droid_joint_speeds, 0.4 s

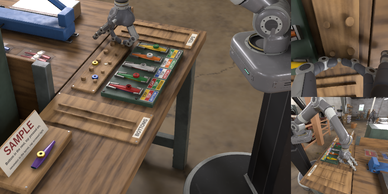R joints 27 52 -28 87 16 56 -38, 490 -453 -4, 1 -1 -100, 72 -69 1, 10, tips 0 -18 158, 30 122 159, 0 15 160, -30 121 160. Torso joints 794. Base. Camera 790 1213 976, -19 -78 -60, -97 23 1

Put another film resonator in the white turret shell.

[-0.06, -0.17, -0.03, 0.09, -0.09, 0.07, -0.02, 0.94, 0.000, 0.000, 0.000, 0.000, -0.002, 0.001, 0.000, 0.000, 0.000, 0.000, -0.006, 0.004, 0.000, 0.000, 0.000, 0.000]
